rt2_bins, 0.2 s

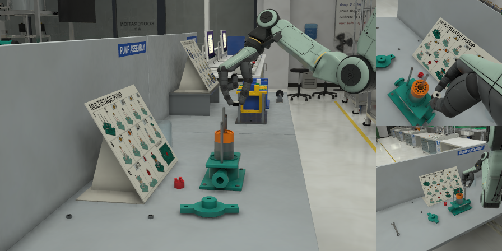R 557 -212 237, -6 16 -99, 94 34 0, 5, tips 20 40 148, 21 74 150, 9 53 78, -13 50 70. Base. Camera 432 1219 448, 18 -96 -20, -98 -18 -1

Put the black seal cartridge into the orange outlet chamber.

0 153 139 145 127 129 141 255 128 128 128 128 128 128 128 128 128 128 128 128 128 128 128
